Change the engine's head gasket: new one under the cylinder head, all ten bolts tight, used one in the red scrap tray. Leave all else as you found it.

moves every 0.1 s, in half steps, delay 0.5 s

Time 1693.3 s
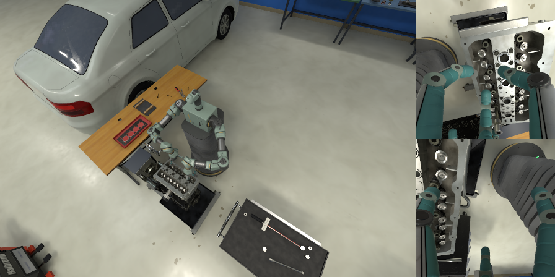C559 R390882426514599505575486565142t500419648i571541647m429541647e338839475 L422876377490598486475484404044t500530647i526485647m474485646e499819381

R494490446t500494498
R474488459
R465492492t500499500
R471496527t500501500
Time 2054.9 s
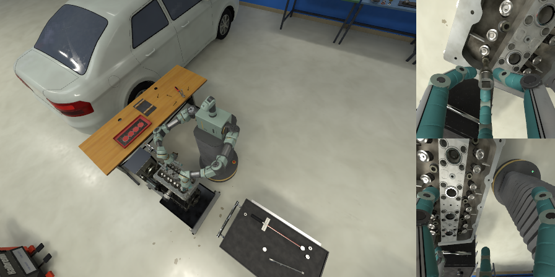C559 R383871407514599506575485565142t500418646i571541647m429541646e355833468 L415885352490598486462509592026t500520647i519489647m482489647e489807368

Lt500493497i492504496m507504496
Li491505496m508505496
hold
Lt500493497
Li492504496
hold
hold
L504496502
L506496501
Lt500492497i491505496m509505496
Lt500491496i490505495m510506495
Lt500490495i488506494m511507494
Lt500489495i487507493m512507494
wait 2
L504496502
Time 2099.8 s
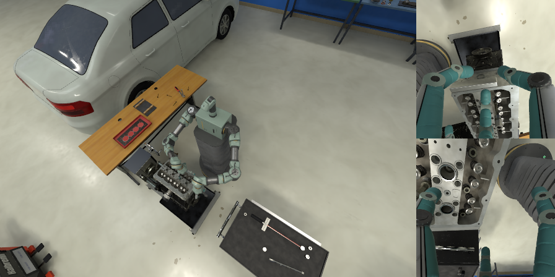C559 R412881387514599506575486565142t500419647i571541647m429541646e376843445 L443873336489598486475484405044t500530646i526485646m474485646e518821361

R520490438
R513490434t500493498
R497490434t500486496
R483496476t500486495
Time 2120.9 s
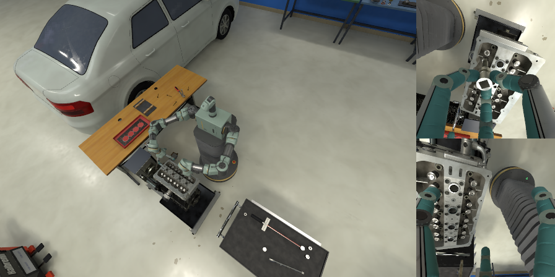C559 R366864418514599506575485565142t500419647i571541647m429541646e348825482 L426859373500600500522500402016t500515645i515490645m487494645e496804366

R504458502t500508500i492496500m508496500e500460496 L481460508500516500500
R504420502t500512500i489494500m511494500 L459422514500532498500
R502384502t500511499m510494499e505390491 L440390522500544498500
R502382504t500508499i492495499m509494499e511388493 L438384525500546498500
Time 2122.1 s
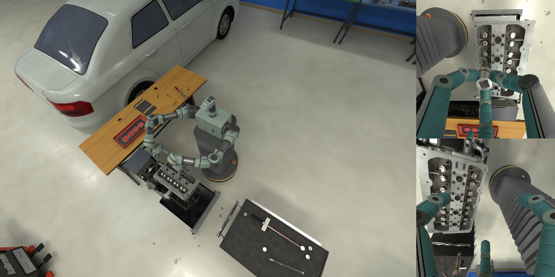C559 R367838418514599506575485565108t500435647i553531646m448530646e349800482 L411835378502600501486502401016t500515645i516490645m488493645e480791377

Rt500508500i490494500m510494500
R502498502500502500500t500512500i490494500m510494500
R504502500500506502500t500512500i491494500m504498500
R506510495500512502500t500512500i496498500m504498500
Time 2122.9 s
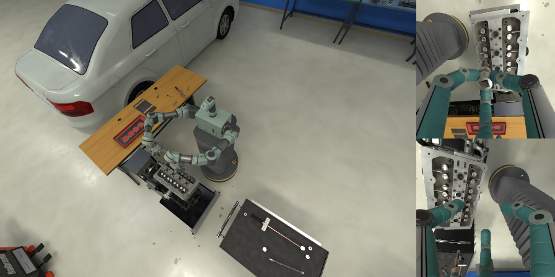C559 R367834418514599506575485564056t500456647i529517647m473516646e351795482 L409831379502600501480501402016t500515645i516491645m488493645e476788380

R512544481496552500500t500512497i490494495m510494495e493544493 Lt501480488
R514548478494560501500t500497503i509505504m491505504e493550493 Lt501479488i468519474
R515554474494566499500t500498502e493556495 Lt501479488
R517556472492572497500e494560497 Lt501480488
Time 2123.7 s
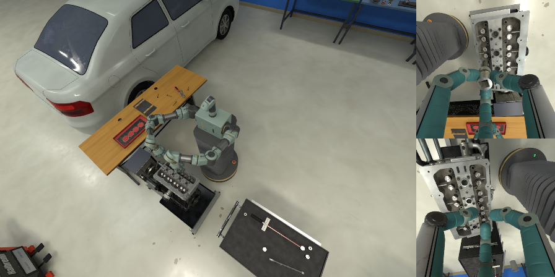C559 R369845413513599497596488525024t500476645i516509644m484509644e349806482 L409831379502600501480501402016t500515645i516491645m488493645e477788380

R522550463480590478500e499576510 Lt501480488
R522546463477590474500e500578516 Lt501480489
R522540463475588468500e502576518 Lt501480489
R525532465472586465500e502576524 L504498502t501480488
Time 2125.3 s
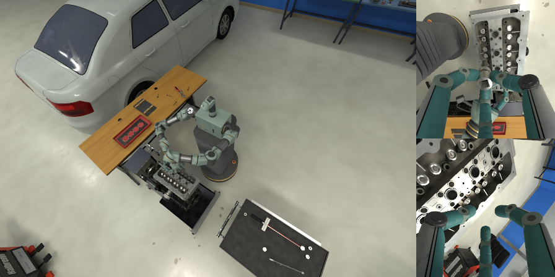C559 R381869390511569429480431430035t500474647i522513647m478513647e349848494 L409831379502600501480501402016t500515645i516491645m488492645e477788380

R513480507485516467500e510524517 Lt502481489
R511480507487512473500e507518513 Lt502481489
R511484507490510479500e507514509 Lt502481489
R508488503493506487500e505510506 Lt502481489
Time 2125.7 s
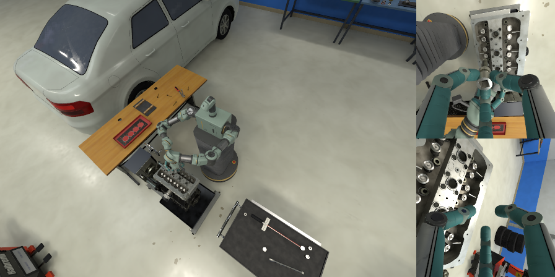C559 R383865389511553416444434451035t500474647i522513647m478513647e351855500 L409831379502600501480501402016t500515645i516491645m488492645e476788380

R506492503495504492500e502506504 Lt502481489
Lt502481490i468517474m524508485
Lt502481490
R504498500 Lt502481490
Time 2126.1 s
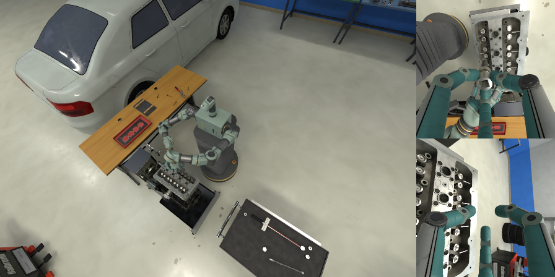C559 R385861389511542410426443464035t500474647i522513647m478513647e352859503 L409831379502600501480501402016t500515645i516491645m488492645e476788380

Lt502482490m523508486
Lt502482490i469517475
Lt502482490
Lt502483491m522507487
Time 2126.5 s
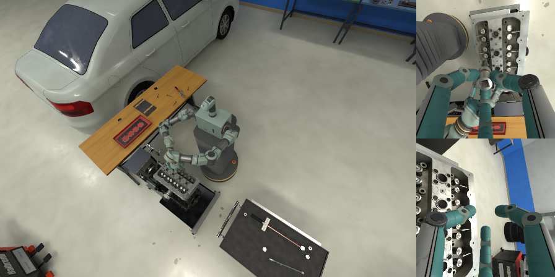C559 R386860390511538408421447469035t500474647i522513647m478513647e353861505 L409831379502600501480501402016t500515645i516491645m488492645e476788380

R504494502498500498500 Lt502483491i469517476
R507488505495504488500e503504506 Lt502483491
R509478509487508475500e505510514 Lt502483491i470517476
R514468515482514462500e506516523 Lt502483491
R518460522475514450500e511524531 Lt502483491
R525452528472512443500e514526535 Lt502483491m522507488
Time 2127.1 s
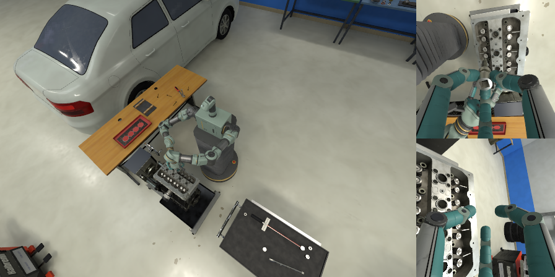C559 R386860390511538408421447469035t500474647i522513647m478513647e353861505 L409831379502600501480501402016t500515645i516491645m488492645e476788380

R528448533470508441500e514526539 Lt502483491
R528448535472504445500e514522537 Lt502483491
R528454535477500452500e511520533 Lt502484491
R523466528482498464500e511514525 Lt502484492
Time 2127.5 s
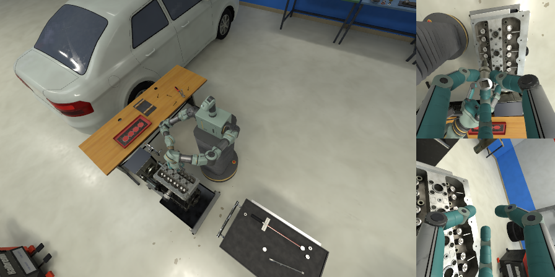C559 R387855392511527404410461479035t500474647i522513647m478513647e354863508 L409831379502600501480501402016t500515645i516491645m488492645e476788380

R516478518490498477500e505510514 Lt502484492i471517477m522506488
Re503504506 Lt502484492
Lt502484491m521506488
Lt502485492i471516478
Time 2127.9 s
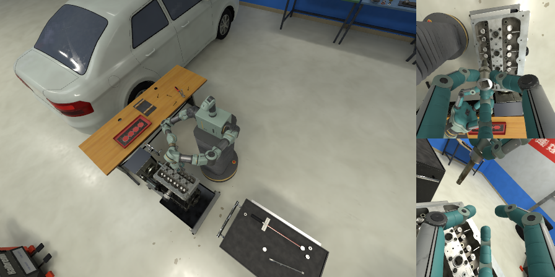C559 R391847396513508401402487486035t500474647i522513647m478513647e356866514 L409831379502600501480501402017t500515645i515490645m487492645e476788380

Lt502485492m520506489
Lt502485492
R514496495 Lt502485492i472516478m520505489
R538496476 Lt502485492
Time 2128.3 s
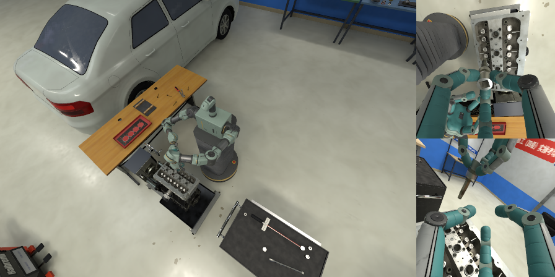C559 R393844399515500401401500485035t500474647i522513647m478513647e357868517 L409831379502600501480501402017t500516645i516491645m487492645e476788380

R562496455 Lt502485492
R578498442 Lt502485492
R574498442500500500500e542540401 Lt502485492
R552496462 Lt502485492
Lt502485492
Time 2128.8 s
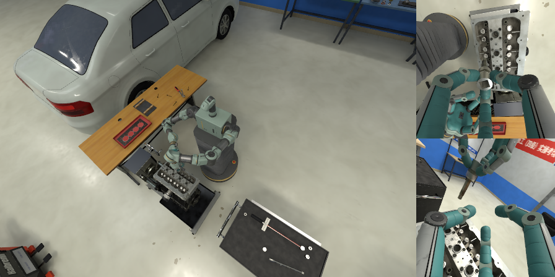C559 R394844399515500401401500485035t500474647i522513647m478513647e357868517 L409831379502600501480501402017t500516645i515491645m487492645e476788380

Lt502485492
Lt502485492
Lt502485492
Lt502485492
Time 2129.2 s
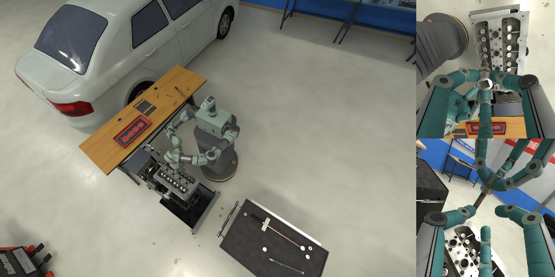C559 R405844389515500401401500485035t500474647i522513647m478513647e363876502 L409831378502600501480501402017t500516645i515491645m487492645e476788380

Lt502485492
R504500498 Lt502485492
Lt502485492
Lt502485492
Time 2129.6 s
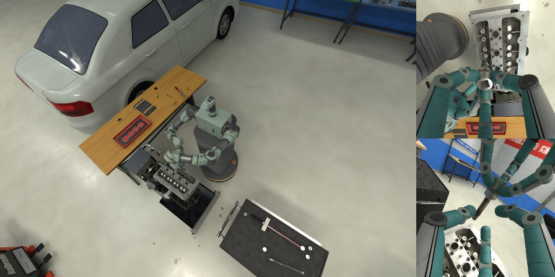C559 R407844389515500401401500485035t500474647i522513647m478513647e365877498 L409831379502600501480501402017t500516645i515491645m487492645e476788380

Lt502485492
Lt502485492
Lt502485492m521505489
Lt502485492
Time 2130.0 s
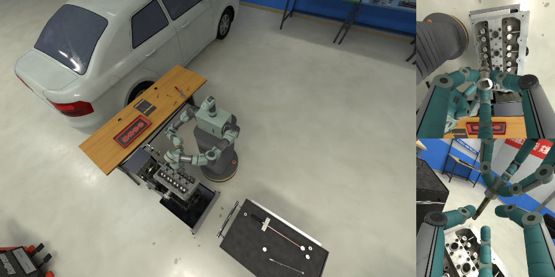C559 R407844388515500401401500485035t500474647i522513647m478513647e365877498 L409831379502600501480501402017t500516645i515491645m487492645e476788380

R505498493500500498500 Lt502485492
R507498485500500496500 Lt502485492
R509496475501500494500 Lt502485492
R511496473 Lt502485492
R509496473502500496500 Lt502485492
R508496479 Lt502485492
R504496481 Lt502485492
R505496485 Lt502485492m521504489
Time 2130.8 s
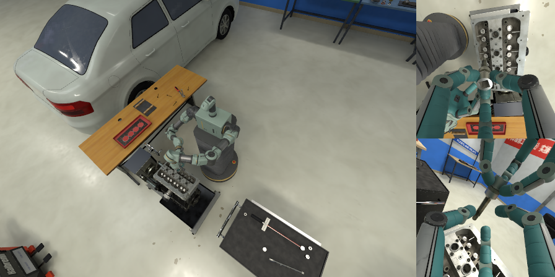C559 R407844387515500401401502485035t500474647i522513647m478513647e366878496 L409831379502600501480501402017t500516645i515491645m487492645e476788380

R505496489 Lt502485492
Lt502485492
Lt502485492
Lt502485492
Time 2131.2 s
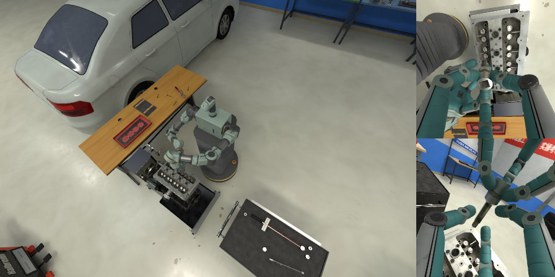C559 R408844382515500401401504485035t500474647i522513647m478513647e368878492 L409831379502600501480501402017t500516645i515491645m487492645e476788380

Lt502485492
Lt502485492
Lt502485492
Lt502485492
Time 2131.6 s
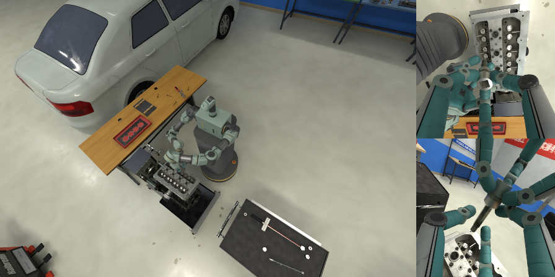C559 R408844380515500401401504485035t500474647i522513647m478513647e368878490 L409831379502600501480501402017t500516645i516491645m487492645e476788380

Lt502485492
Lt502485493
Lt502485493
Lt502485492
Lt502486492i472516479m520504489
Lt502486493i473515480m519504490
Rt500506500i495497500m504498500 Lt502487493i474515481m519503490
Lt502487493
Rt500506500i495497500m505497500 Lt502487493
Rt500506500i495497500m505497500 Lt502487493i473515480m519504490
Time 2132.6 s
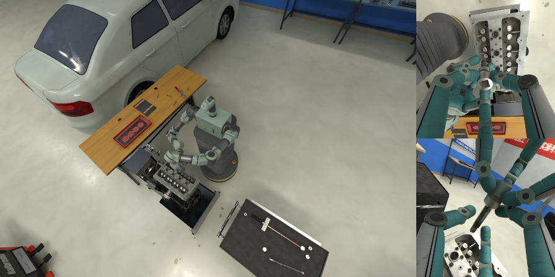C559 R408844380515500401401504485035t500474647i522513647m478513647e368878490 L409831379502600501480501402017t500516646i516491645m487492645e476788380

Rt500506500i495497500m505497500 Lt502486493
Rt500501500i495497500m505497500 Lt502486493
Rt500499499i495497500m505497500 Lt502486493
Ri499499500m505497500 Lt502487493
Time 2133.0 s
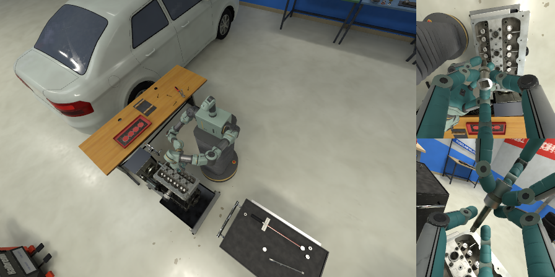C559 R408844380515500401401504485027t500479647i518510647m481511647e368878490 L409831379502600501480501402017t500516645i516491645m488491645e476788380

Rm505497499 Lt502487493
Ri501500499m505497499 Lt502487493
Rm505497499 Lt502486493
Rm503498500 Lt502486493
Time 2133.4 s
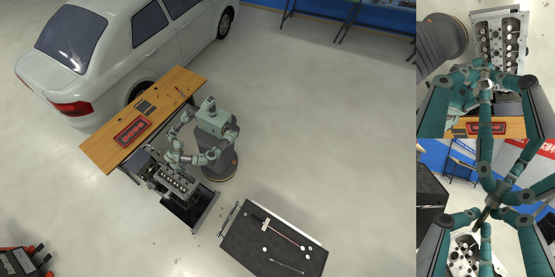C559 R408844380515500401401504485018t500482648i514508647m485509647e368878490 L409831379502600501480501402017t500515645i516491645m487491645e476788380

Rt500511495i487493493m511493492 Lt502486493
Rt500523488i473484481m525484479 Lt502487493
Rt500532479i464479466m534479464 Lt502487493
Rt500532479m533479465 Lt502487493
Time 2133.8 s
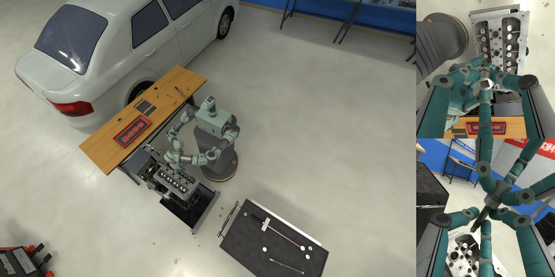C559 R408844380515500401401504485014t500480647i512507647m490506647e368878490 L409831379502600501480501402017t500516645i516491645m487491645e476788380

Lt502486493
Rt500521485i470485471m533484468 Lt502485492i472515479m520506489
Lt502485492m521506489
Rm533484467 Lt502485492
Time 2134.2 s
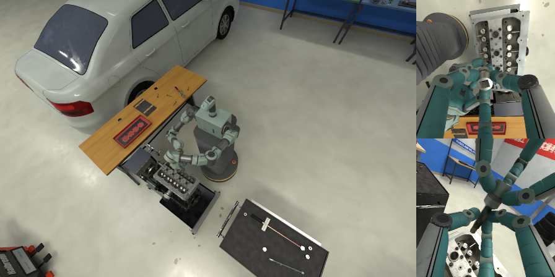C559 R408844380515500401401504485005t500483646i506505644m495505645e368878490 L409831379502600501480501402017t500516645i516491645m488491645e476788380

Lt502485492
Lt502485492
Rt500521486i471486473m532484469 Lt502485492m520506489
Rt500511493i482492486m520491483 Lt502485491
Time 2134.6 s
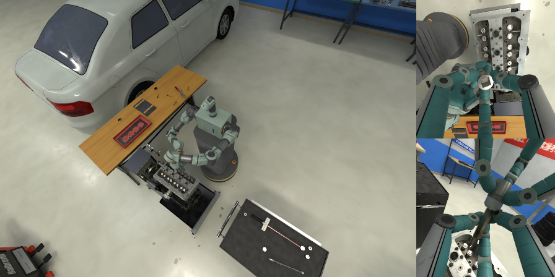C559 R408844380514500401401504486000t500492642i504500642m495500644e368878490 L409831379502600501480502402017t500516646i516490645m487491645e476788380

Rt500495502i502504500m499503498 Lt502485491
Rt500486504i515511504m486511502 Lt502484491i471516478m521507489
Rt500486504i517512504m486511503 Lt502483491i469517476m523508488
R502496504t500489503i515509504 Lt502483490i468518474m524509486
Rt500496501i508504502m494504502 Lt502483490i470517476
Ri503501501 Lt502484491i471517477m524508486
Ri499499500 Lt502484492
Lt502484491
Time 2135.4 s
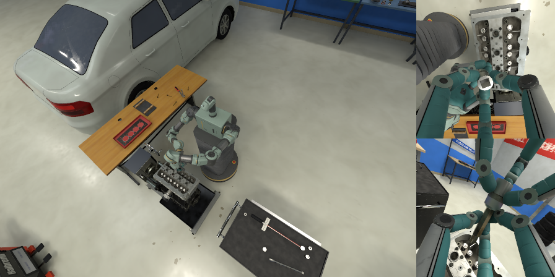C559 R408844380515500401401504485005t500486644i508504643m492503643e368879490 L409831379502600501480502402017t500515645i515490645m487491645e476788380

Lt502484491
Lt502484491
Lt502484491
Lt502485491
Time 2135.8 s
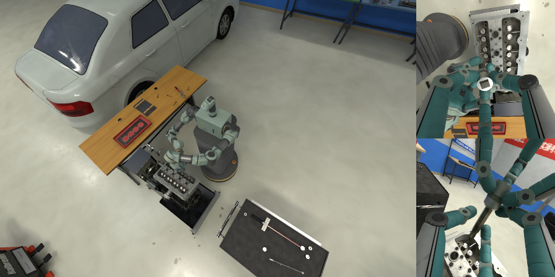C559 R408844380515500401401504485032t500476647i522513647m480512647e368878490 L409831379502600501480501402017t500515645i515489645m487491646e476788380

R504498504 Lt502485492
R503498510 Lt502484491m524508485
R502498516 Lt502484491i470518475m525508484
R500496520 Lt502484491i470518476
R500496522 Lt502483491
R500496520 Lt502483490i469518475m526509484
R500498516 Lt502483491
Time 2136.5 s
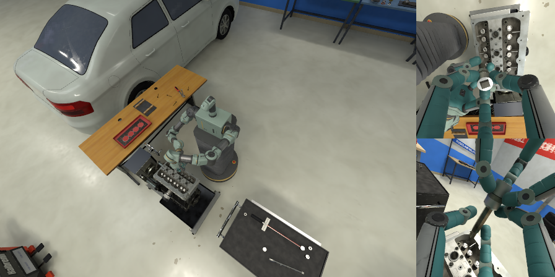C559 R408844380515500401401504485031t500476647i521512647m480512647e368878490 L409831379502600501480501402017t500515645i515490645m487491646e476788380

R501498510 Lt502483491
Lt502483491
Lt502483491
R504496502 Lt502483491i470518476
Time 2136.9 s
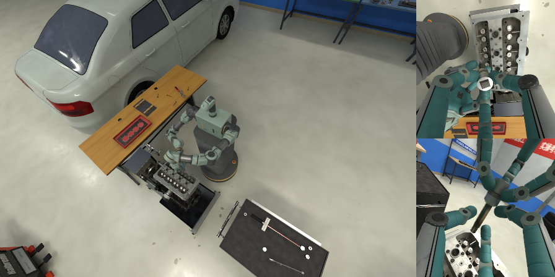C559 R408844384515500401401504485031t500476647i521512647m480512647e367879493 L409831379502600501480501402017t500515645i515490645m487491645e476788380

Lt502484491m525508485
R504496500 L504496504498500500500t502484491
R506496495 L503496508488500497500t502484491
R507498491 L501496514479500496500t502484491
R507498489 L500496518471502495500t502484491
R505498489 L500494518474502497500t502484491
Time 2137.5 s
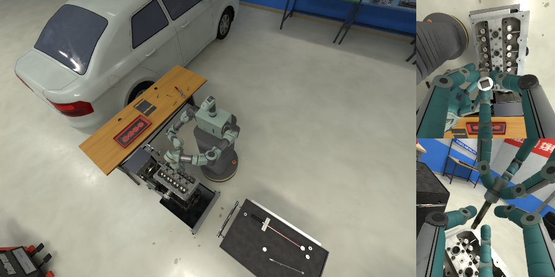C559 R407844385515500401401504485031t500476647i521512647m480512647e367879495 L409831379502600501480501402017t500515645i515490645m487491645e476788380

L501496512482502498500t502484491
Lt502484491
R504498500 Lt502484491
Lt502484491
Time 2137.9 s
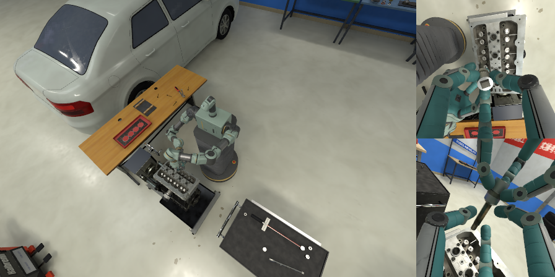C559 R408844384515500401401504485031t500476647i521512647m480512647e367879494 L409831380504600493480494402017t500515645i515490644m487491645e476787381

Lt502484491
Rt500505500i496497500m504497500 L504496502t502484491
R504498502 Lt502484491
R504500502t500505500i495497500m505497500 Lt502484491
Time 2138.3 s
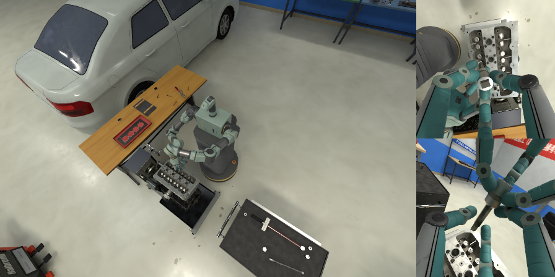C559 R408844383515500401401504485031t500476647i521512647m480512647e368879493 L408830381505598483478484404017t500515645i515490644m487491645e475784383

Rt500505500i495497500m505497500 Lt502484491i470517476
Rt500505500i495497500m505498500 Lt502484491
Rt500501500i495497500m505497500 Lt502484491
Rt500499500i495497500m505497500 Lt502484491m525509484
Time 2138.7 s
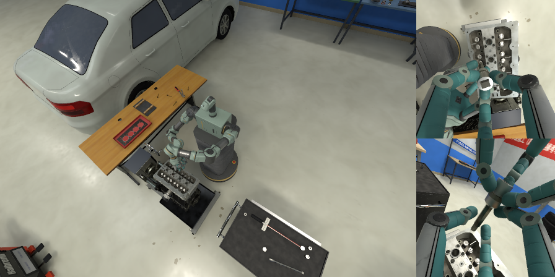C559 R408844383515500401401504485025t500480647i518510647m482510647e368879493 L408830381505598483478485404017t500515645i515490644m487491645e475784383

Ri494496499m505496499 Lt502484491
Ri494496499m506496499 Lt502484491
Rt500501499i494496499m505496499 Lt502484491
Ri495496499m505497499 Lt502484491m526509484
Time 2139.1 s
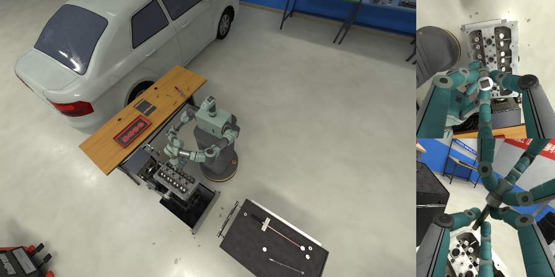C559 R408844383515500401401504485016t500483647i514508647m487508647e368879493 L408830381505598483478485404017t500515645i515490644m487491645e475784383

Rt500505498i497497498m503498498 Lt502484491
Rt500508497i493495495m506496495 Lt502484491
Rt500510496i490494493m509494493 Lt502484491
Lt502484491
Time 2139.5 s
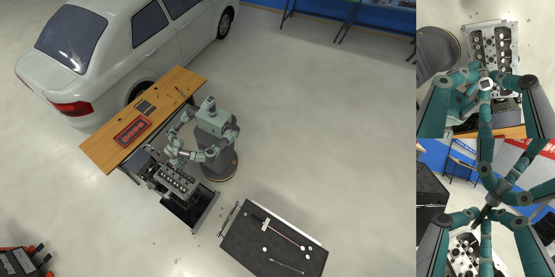C559 R408844383515500401401504485009t500481647i508506647m493505647e368879493 L409830381505598483478485404017t500515645i515490644m487491645e475784383

Lt502484491
Lt502484491
Lt502484491
Ri492495495m508496495 Lt502484491
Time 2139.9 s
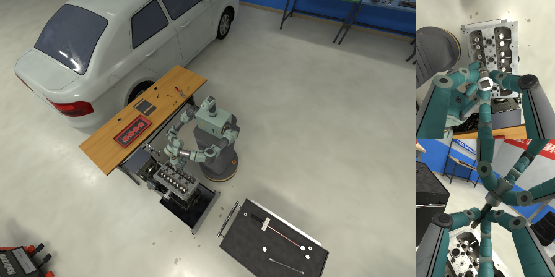C559 R408844383515500401401504485004t500484646i506504646m494503646e368879493 L409830381505598483478485404017t500515645i515490644m487491645e475784383

Rt500504498i498498497m502499497 Lt502484491m526509483
Rt500499500i507503500m494504500 Lt502484491
Rt500496501i511505501m489506501 Lt502484491
Rt500496501i511505502 Lt502484491
Rt500496500i510504501 Lt502484491
Rt500499500i504502500 Lt502483491i469517476
Ri501501500 Lt502483491
Ri499500500 Lt502484491
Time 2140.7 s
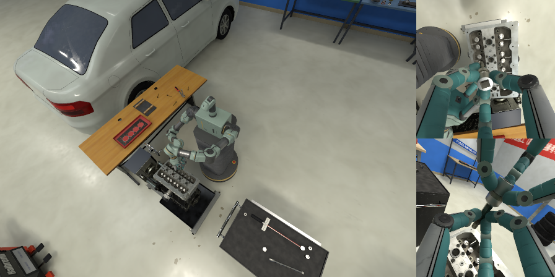C559 R408844383515500401401504485006t500484646i507505645m493505645e368879493 L408830381505598483478485404017t500515645i515490644m487491645e475784383

Lt502484491i470518476
Lt502484491
Lt502484491
Lt502484491
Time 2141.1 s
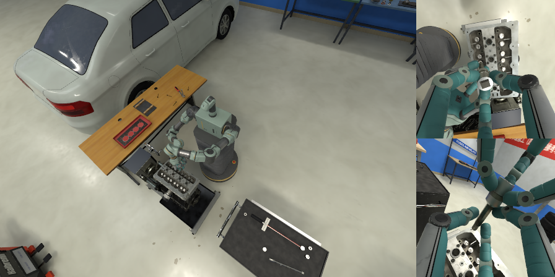C559 R408844383515500401401504485024t500480647i518510647m483510646e368879493 L408830381505598483478485404017t500515645i515490644m487491645e475784383

Lt502484491
R504496500 Lt502483491
R504496498 Lt502483491
R504496496 Lt502484491
R504498496 Lt502484491
Lt502484491
Lt502484491
Lt502484491
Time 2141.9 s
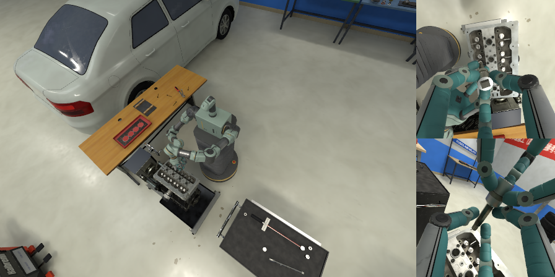C559 R408844383515500401401504485024t500480647i517510647m483510646e368879493 L408830381505598483478485404017t500515645i515490644m487491645e475784383

Lt502484491
Rt500505500i496498500m504498500 Lt502484491
Lt502484491
Rt500505500i496497500m504498500 Lt502484491
Rt500499500i496497500m504497500 Lt502483491i469517476
Rt500499499i495497500m504497500 Lt502483491m527510483
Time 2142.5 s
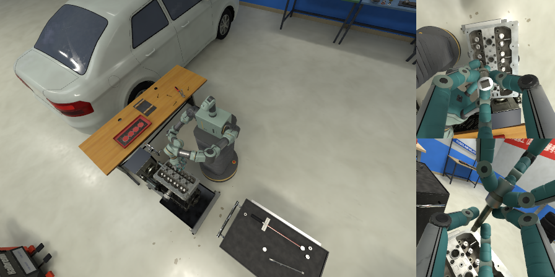C559 R408844382515500401401504485024t500480647i517510647m483510646e368879492 L408830381505598483478485404017t500515645i515490644m487491645e475784383

Ri495497500m505497500 Lt502484491
Ri495497499m505497499 Lt502484491
Ri494496499m505496499 Lt502484492m526509483
Rm505496499 Lt502484492
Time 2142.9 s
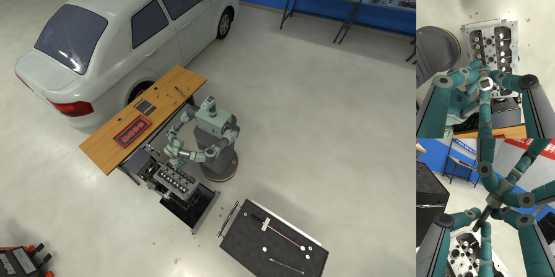C559 R408844382515500401401504485017t500483647i514508647m486509647e368879492 L408830381505598483478485404017t500515645i515490644m487491645e475784383

Ri495496500m505497500 Lt502484492i470517477
Rt500503499i497497498m502498498 Lt502484491
Rt500506498i493495495m506496495 Lt502484492m525509484
Rt500509496i490494492m509494493 Lt502484492i471516478
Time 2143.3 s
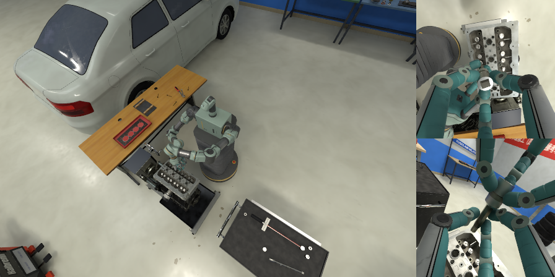C559 R408844382515500401401504485011t500481647i509506647m491506647e368879492 L408830381505598483478485404017t500515645i515490644m487491645e475784383

Lt502484491m525508484
Rm509495495 Lt502485492i471516479m525508485
Lt502485492i472516480
Lt502485492m524507486
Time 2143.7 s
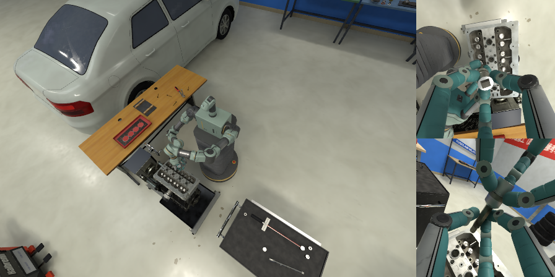C559 R408844382515500401401504485007t500481647i507504648m493504647e368879492 L408830381505598483478485404017t500516645i515490644m487491645e475784383

Lt502485492
Lt502485492i472515480
Lt502485492m523507486
Lt502485492i473515480
